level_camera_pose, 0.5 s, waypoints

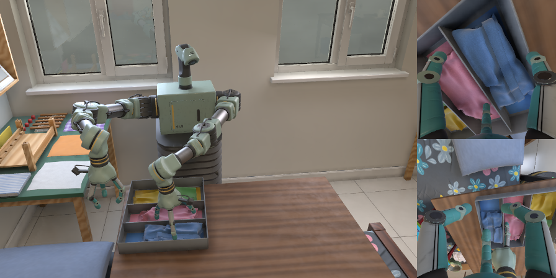R -371 759 997, 0 100 0, 56 0 83, 62, tips 0 -39 146, 33 19 147, -34 20 146. L -144 903 1045, 13 99 2, 7 1 -100, 142, tips 0 83 146, 72 -41 146, -72 -42 146. Base. Camera 973, -1 47 88, 100 2 0
R407690499500600500556500583062t500500500i500500500m500500500 L464726511513599502507501400142t500500500i500500500m500500500 B500500500

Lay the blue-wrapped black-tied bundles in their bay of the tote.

R407690499500600500556500583061 L466707516508600501508501400142m501500499
